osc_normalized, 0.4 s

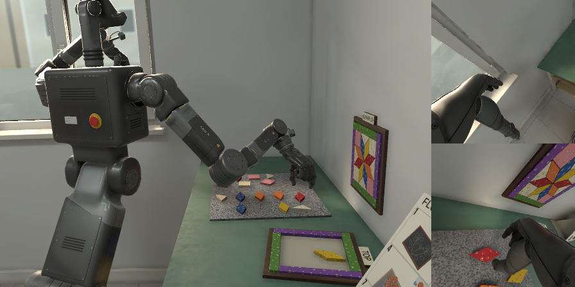R 306 -627 71, -1 0 -100, -26 -96 0, 33, tips 15 13 125, 15 79 125, 7 44 74, -10 41 66, -21 39 60. L 389 199 478, 0 0 -100, -100 0 0, 96, tips 15 12 123, 21 -106 124, 4 -106 125, -13 -107 122, -28 -104 102. Base. Camera -928 -822 527, 89 39 -23, 39 -92 -4

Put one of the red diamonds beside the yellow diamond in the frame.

[0.040, 0.044, -0.129, -0.009, 0.006, -0.081, 0.31, 0.000, 0.000, 0.000, 0.000, 0.000, 0.000, 0.000, 0.000, 0.000, 0.000, 0.000, 0.000, 0.000, 0.000, 0.000, -0.002, 0.001, 0.001, 0.000, 0.000, 0.000, -1.00, 0.000, 0.000, 0.000, 0.000, 0.000, 0.000, 0.000, 0.000, 0.000, 0.000, 0.000, 0.000, 0.000, 0.000, 0.000, 0.000, 0.000, 0.000]
